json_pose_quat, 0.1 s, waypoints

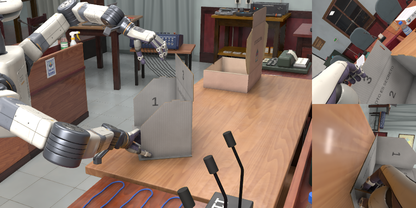R 553 -81 19, 79 0 -61, 0 100 0, 0, tips 11 37 124, 20 50 125, 4 52 124, -12 53 121, -28 51 109. L 600 89 337, 35 0 -94, -79 53 -30, 73, tips 15 -2 124, 21 -90 126, 4 -90 125, -13 -91 122, -27 -90 109. Camera 400 -1350 695, 14 93 -35, 99 -15 -1
{"right": {"position": [0.553, -0.081, 0.019], "rotation": [0.440, 0.002, 0.898, 0.001], "gripper": 0.000, "thumb": [0.011, 0.037, 0.124], "index": [0.020, 0.050, 0.125], "middle": [0.004, 0.052, 0.124], "ring": [-0.012, 0.053, 0.121], "little": [-0.028, 0.051, 0.109]}, "left": {"position": [0.600, 0.089, 0.337], "rotation": [0.158, -0.475, 0.861, -0.085], "gripper": 0.073, "thumb": [0.015, -0.002, 0.124], "index": [0.021, -0.090, 0.126], "middle": [0.004, -0.090, 0.125], "ring": [-0.013, -0.091, 0.122], "little": [-0.027, -0.090, 0.109]}}

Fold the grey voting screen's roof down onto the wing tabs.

{"right": {"position": [0.552, -0.084, 0.004], "rotation": [0.433, 0.003, 0.901, -0.001], "thumb": [0.016, 0.053, 0.119], "index": [0.021, 0.045, 0.123], "middle": [0.004, 0.051, 0.123], "ring": [-0.013, 0.053, 0.121]}, "left": {"position": [0.623, 0.066, 0.340], "rotation": [0.138, -0.498, 0.852, -0.078], "index": [0.021, -0.091, 0.126], "ring": [-0.012, -0.091, 0.122], "little": [-0.028, -0.092, 0.109]}}
